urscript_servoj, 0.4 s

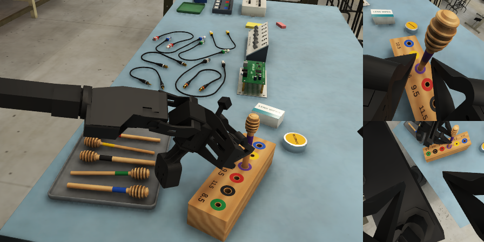R joints 21 -29 112 28 81 127, 271 -291 296, 9 53 -85, 96 -27 -7, 66. L joints 62 52 51 -28 25 -146, 439 -153 99, 55 -62 -56, -74 -67 1, 27. Camera -79 -179 488, 80 22 -56, 29 -96 4
servoj([0.3583, -0.5039, 1.9517, 0.4865, 1.4057, 2.2162]) # right
rq_move(0) # right
servoj([1.0785, 0.8990, 0.8955, -0.4815, 0.4281, -2.5547]) # left
rq_move(152) # left

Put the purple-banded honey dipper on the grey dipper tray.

servoj([1.0808, 0.8991, 0.8953, -0.4863, 0.4305, -2.5514]) # left
rq_move(253) # left
